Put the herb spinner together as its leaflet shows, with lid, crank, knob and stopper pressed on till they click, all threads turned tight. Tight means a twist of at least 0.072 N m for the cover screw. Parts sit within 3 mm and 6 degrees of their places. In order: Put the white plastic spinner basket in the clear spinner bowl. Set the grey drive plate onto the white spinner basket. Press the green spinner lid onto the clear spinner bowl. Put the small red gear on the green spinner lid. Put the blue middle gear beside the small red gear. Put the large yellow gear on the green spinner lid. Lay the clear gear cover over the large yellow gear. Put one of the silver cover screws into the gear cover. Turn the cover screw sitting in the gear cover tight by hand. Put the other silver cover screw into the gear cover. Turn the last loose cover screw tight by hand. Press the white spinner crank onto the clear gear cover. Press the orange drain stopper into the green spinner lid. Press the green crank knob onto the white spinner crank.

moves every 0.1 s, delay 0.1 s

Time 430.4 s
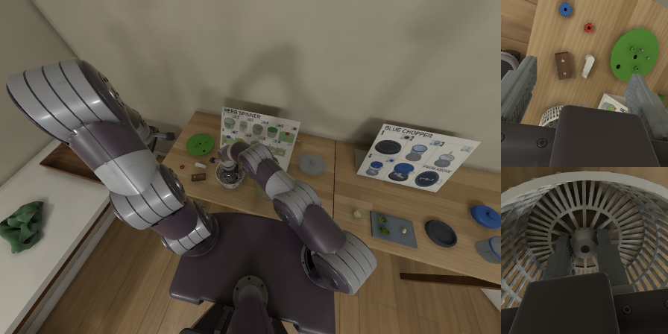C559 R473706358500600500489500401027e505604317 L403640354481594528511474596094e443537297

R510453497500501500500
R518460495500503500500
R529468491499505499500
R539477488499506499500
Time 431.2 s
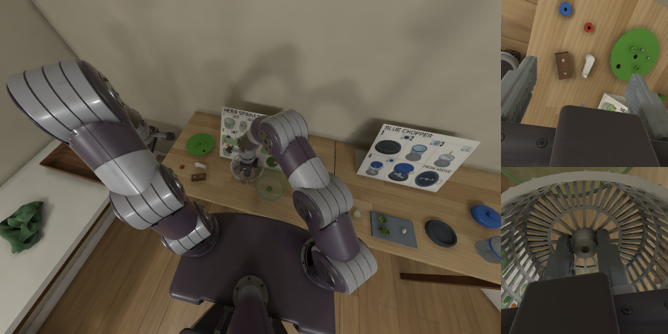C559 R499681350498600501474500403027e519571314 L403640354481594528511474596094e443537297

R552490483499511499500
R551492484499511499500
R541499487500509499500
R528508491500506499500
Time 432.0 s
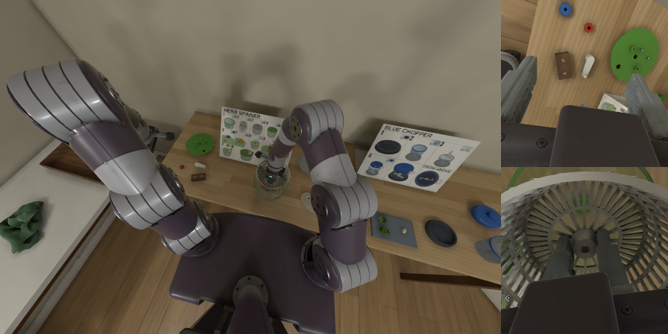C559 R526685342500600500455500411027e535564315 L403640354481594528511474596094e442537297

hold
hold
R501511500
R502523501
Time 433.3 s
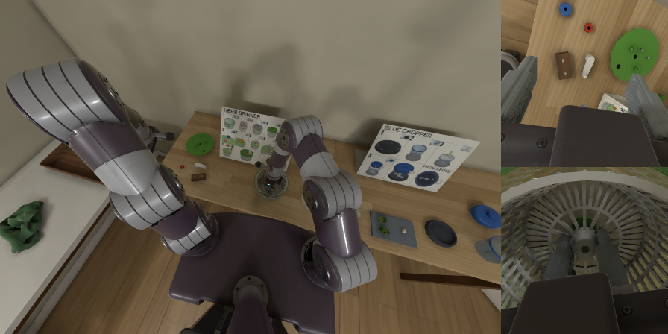C559 R527705343500600501455500411027e533582323 L403640354481594528511474596094e442537297

R501504499
R500505499
R500504498
R501504498
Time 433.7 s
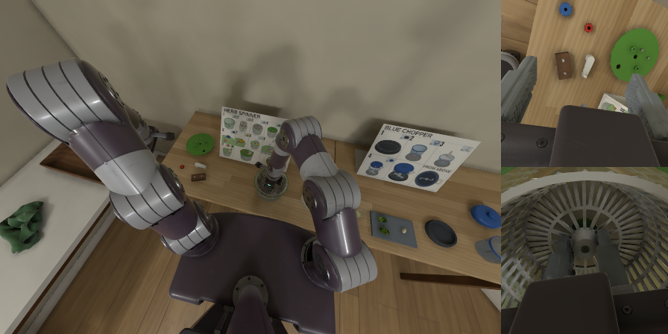C559 R527706343500600501455500411027e533583324 L403640354481594528511474596094e442537297

R501504499
R501504499
R501504499
R501504499
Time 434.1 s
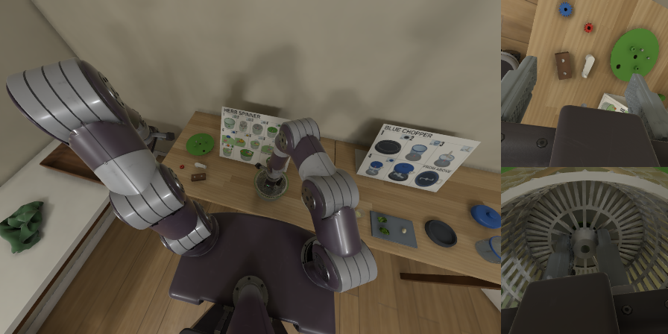C559 R527708343500600500455500411027e532585324 L403640354481594528511474596094e442537297

R501504499
R501504498
R501505498
R501504498
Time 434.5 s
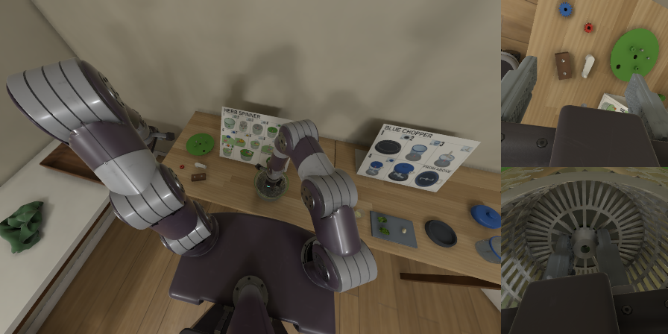C559 R527711343500600501455501411027e532587325 L403640354481594528511474596094e442537297

R501504498
hold
hold
hold
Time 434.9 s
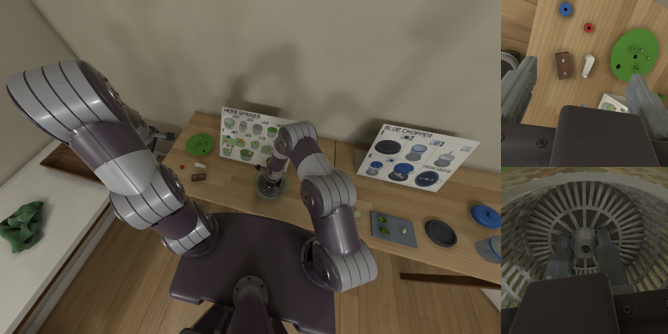C559 R527712343500600501455500411027e532589325 L403640354481594528511474596094e442537297

R501499499
hold
hold
hold
R501499499500500500517
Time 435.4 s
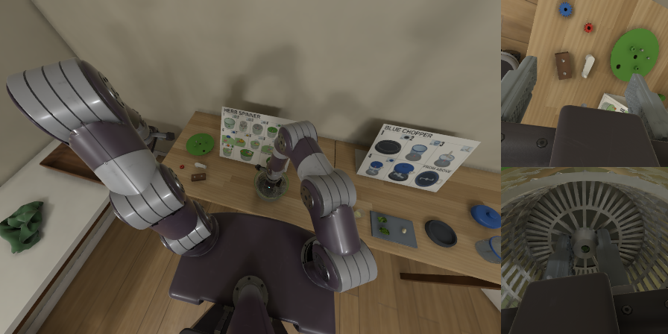C559 R527712343500600501455500411027e532589325 L403640354481594528511474596094e442537297

hold
hold
hold
hold
R500490499
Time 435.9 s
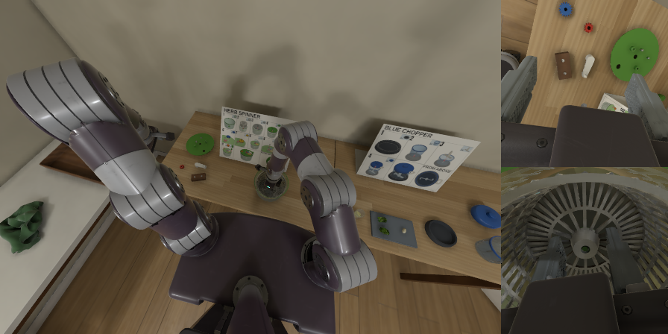C559 R527712343500600500455500411044e532589325 L403640354481594528511474596094e442537297

R500478498
R500465499
R501455499
R503451500500498500500
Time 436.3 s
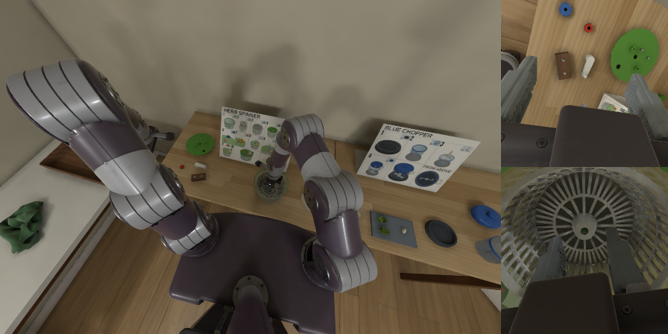C559 R527700343500600501455501411044e533580322 L403640354481594528511474596094e442537297

R506454503500496500490
R515468510501489500500
R527485517503481500500
R537499522505475499500
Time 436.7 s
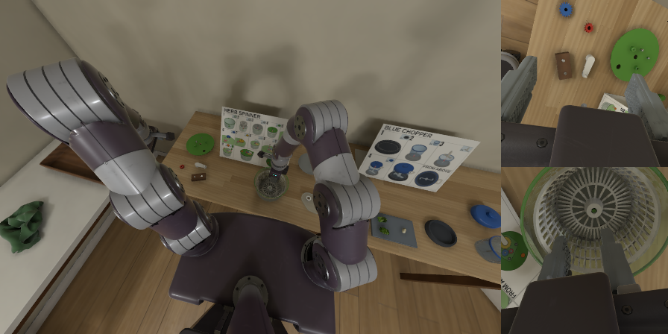C559 R532684346499600503467503406034e538565316 L403640354481594528511474596094e443537298

R541505526506471498500
R543507527507470497500
R543507525507469496500
R542506525506470494500
